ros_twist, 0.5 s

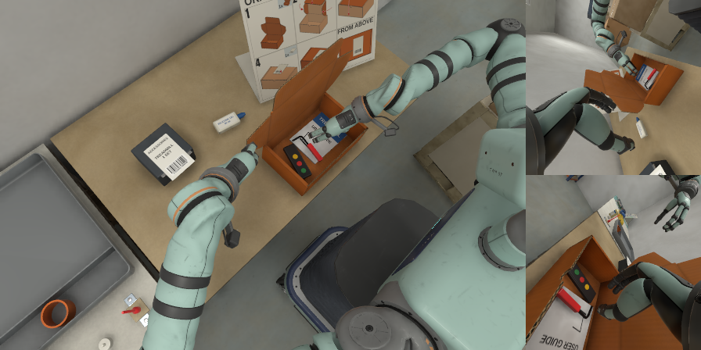R 432 -84 109, 33 9 -94, 24 96 17, 30, tips 13 18 104, 18 61 105, 3 61 105. L 470 179 263, 42 -10 -90, -4 99 -13, 60, tips 13 -3 104, 17 -75 105, 4 -76 105. Base. Camera 284 319 858, 21 -27 -94, -69 -73 5

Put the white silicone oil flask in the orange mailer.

right_twist: {linear: {x: 0.000, y: 0.001, z: 0.008}, angular: {x: 0.00, y: 0.00, z: 0.00}}
right_gripper: {position: 0.030}
right_thumb: {thumb_x: 0.000, thumb_y: 0.000, thumb_z: 0.000}
right_index: {index_x: 0.000, index_y: 0.000, index_z: 0.000}
right_middle: {middle_x: 0.000, middle_y: 0.000, middle_z: 0.000}
left_twist: {linear: {x: 0.105, y: -0.060, z: 0.053}, angular: {x: -0.25, y: 0.28, z: 0.57}}
left_gripper: {position: 0.060}
left_thumb: {thumb_x: 0.000, thumb_y: 0.000, thumb_z: 0.000}
left_index: {index_x: 0.000, index_y: 0.000, index_z: 0.000}
left_middle: {middle_x: 0.000, middle_y: 0.000, middle_z: 0.000}
cmd_vel: {linear: {x: 0.000, y: 0.000}, angular: {z: 0.000}}
